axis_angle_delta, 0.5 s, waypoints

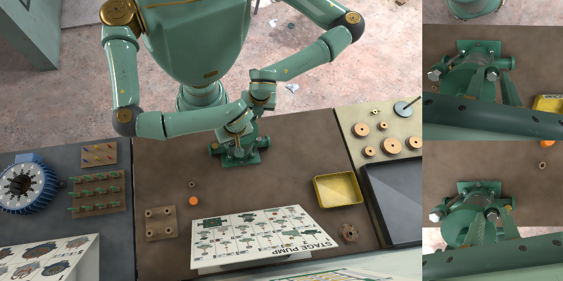R 451 -51 215, 1 -1 -100, -4 -100 1, 29. L 383 69 214, 0 1 -100, 46 89 0, 29. Base. Camera 727 -230 1078, -34 13 -93, 40 92 -2

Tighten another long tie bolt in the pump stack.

right position: -0.1 0.0 -0.1; rotation: 0.00 0.00 1.00 42.5; gripper: 0.0
left position: -0.1 0.0 0.0; rotation: 0.00 -0.01 1.00 42.5; gripper: 0.0
base: 0.0 0.0 0.0
